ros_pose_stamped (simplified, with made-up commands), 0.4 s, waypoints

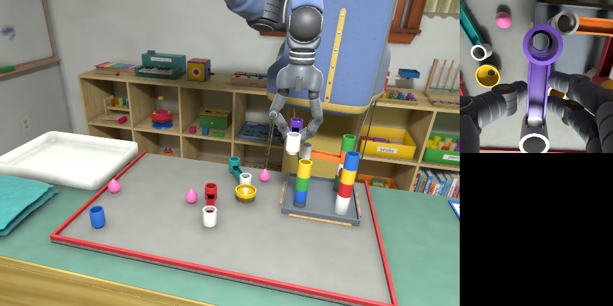R 560 41 217, 0 2 -100, -22 98 2, 18, tips 0 -19 176, 15 21 177, -15 21 178. Base. Camera 1354 229 548, -81 -38 -44, -44 90 3
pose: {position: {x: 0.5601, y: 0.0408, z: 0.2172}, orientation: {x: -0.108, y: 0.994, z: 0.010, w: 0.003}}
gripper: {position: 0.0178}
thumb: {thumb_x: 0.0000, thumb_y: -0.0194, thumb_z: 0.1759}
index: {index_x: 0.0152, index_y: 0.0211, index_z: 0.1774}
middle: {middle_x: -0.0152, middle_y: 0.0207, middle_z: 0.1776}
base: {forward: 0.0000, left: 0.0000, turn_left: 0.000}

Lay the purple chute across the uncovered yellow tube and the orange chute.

pose: {position: {x: 0.5284, y: 0.0730, z: 0.2081}, orientation: {x: -0.105, y: 0.994, z: 0.013, w: -0.001}}
gripper: {position: 0.0031}
thumb: {thumb_x: 0.0000, thumb_y: 0.0050, thumb_z: 0.1643}
index: {index_x: 0.0152, index_y: 0.0032, index_z: 0.1705}
middle: {middle_x: -0.0152, middle_y: 0.0007, middle_z: 0.1696}
base: {forward: 0.0000, left: 0.0001, turn_left: 0.000}
